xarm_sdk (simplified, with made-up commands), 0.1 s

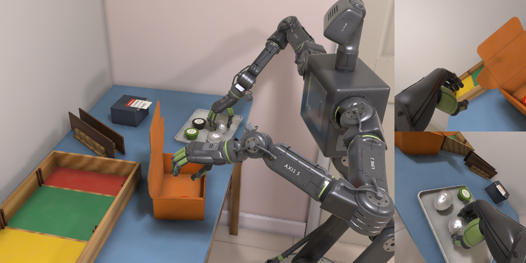R 352 -374 36, 0 0 -100, 99 12 0, 45, tips 15 16 124, 21 76 125, 4 76 125, -12 72 122, -27 73 109. L 534 273 279, 45 -15 -88, -84 27 -47, 32, tips 15 -23 124, 21 -71 125, 4 -71 125, -12 -71 122, -27 -73 109. Base. Camera 581 1248 996, -7 -85 -52, -100 8 -1
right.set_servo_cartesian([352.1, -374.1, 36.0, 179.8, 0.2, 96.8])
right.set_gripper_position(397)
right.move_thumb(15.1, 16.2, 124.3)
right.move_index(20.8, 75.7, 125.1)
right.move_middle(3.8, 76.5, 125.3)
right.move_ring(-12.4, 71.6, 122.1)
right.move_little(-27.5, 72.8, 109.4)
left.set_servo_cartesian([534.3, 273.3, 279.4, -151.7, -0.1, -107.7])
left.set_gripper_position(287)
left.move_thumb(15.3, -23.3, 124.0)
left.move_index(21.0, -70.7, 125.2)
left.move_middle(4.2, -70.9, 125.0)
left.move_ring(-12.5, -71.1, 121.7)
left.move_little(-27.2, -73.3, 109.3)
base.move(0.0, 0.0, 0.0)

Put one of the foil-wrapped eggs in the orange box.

right.set_servo_cartesian([352.1, -373.9, 36.1, 179.8, 0.2, 96.8])
right.set_gripper_position(264)
right.move_thumb(15.2, 24.2, 123.5)
right.move_index(20.5, 70.4, 124.4)
right.move_middle(3.9, 72.4, 124.4)
right.move_ring(-12.4, 69.6, 121.1)
right.move_little(-27.4, 72.4, 109.4)
left.set_servo_cartesian([534.4, 273.3, 279.4, -151.7, -0.1, -107.7])
left.set_gripper_position(292)
left.move_thumb(15.4, -23.1, 124.1)
left.move_index(21.0, -71.2, 125.2)
left.move_middle(4.2, -71.6, 125.2)
left.move_ring(-12.5, -71.8, 121.7)
left.move_little(-27.1, -73.2, 109.3)
